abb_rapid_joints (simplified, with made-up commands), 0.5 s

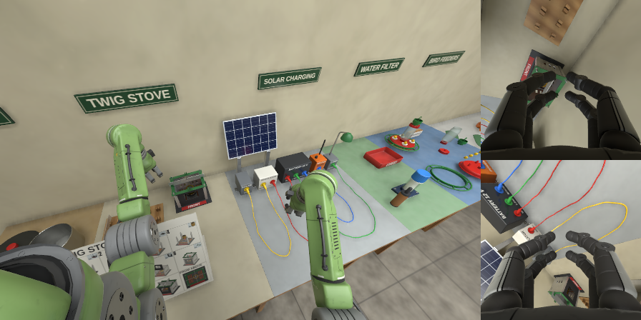R joints -10 -23 74 72 42 -122 -124, 544 -115 221, 41 8 -91, -91 9 -41, 15, tips 18 -16 146, 18 16 146, -18 15 147, -18 -16 147. L joints 32 9 71 40 48 -130 -104, 553 482 258, 25 12 -96, 47 85 23, 15, tips 18 16 146, 18 -16 146, -18 -15 146, -18 15 146. Torso joints 819. Base. Camera 116 16 813, 73 13 -67, 18 -98 0
T_ROB_R: MoveAbsJ [-9.9,-23.0,74.1,72.1,42.0,-121.7,-123.8], v10, fine, tool0;
T_ROB_R: g_MoveTo 15.1;
T_ROB_R: Set_thumb [18.1,-15.5,146.1];
T_ROB_R: Set_index [18.4,15.6,146.4];
T_ROB_R: Set_middle [-18.4,15.4,146.6];
T_ROB_R: Set_ring [-18.4,-15.7,146.6];
T_ROB_L: MoveAbsJ [31.8,8.5,71.0,39.5,48.4,-129.6,-104.4], v10, fine, tool0;
T_ROB_L: g_MoveTo 15.2;
T_ROB_L: Set_thumb [18.1,15.6,146.2];
T_ROB_L: Set_index [18.4,-15.6,146.2];
T_ROB_L: Set_middle [-18.4,-15.4,146.2];
T_ROB_L: Set_ring [-18.4,15.2,146.1];
Set_torso [819.4];
Set_base [0.0,0.0,0.0];

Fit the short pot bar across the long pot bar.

T_ROB_R: MoveAbsJ [-10.0,-22.9,74.0,72.0,42.0,-121.6,-123.8], v10, fine, tool0;
T_ROB_R: g_MoveTo 15.6;
T_ROB_R: Set_thumb [18.1,-15.3,145.7];
T_ROB_R: Set_index [18.4,16.1,146.1];
T_ROB_R: Set_middle [-18.4,15.6,146.6];
T_ROB_R: Set_ring [-18.4,-15.6,146.7];
T_ROB_L: MoveAbsJ [43.2,2.3,71.8,44.6,43.6,-123.2,-98.8], v300, fine, tool0;
T_ROB_L: g_MoveTo 15.3;
T_ROB_L: Set_middle [-18.4,-14.6,146.1];
T_ROB_L: Set_ring [-18.4,14.4,146.1];
